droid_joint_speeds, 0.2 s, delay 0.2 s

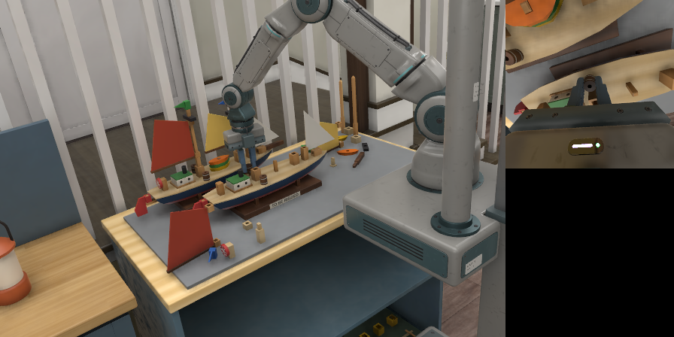R joints -23 44 1 95 -1 42 38, 562 222 109, 0 0 -100, -22 -97 0, 19. Torso joints 569. Base. Camera -567 868 703, 78 -46 -42, -55 -82 -13

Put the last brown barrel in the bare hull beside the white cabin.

[0.00, 0.01, 0.00, -0.01, 0.00, 0.00, 0.00, 1.00, 0.000, 0.000, 0.000, 0.00]
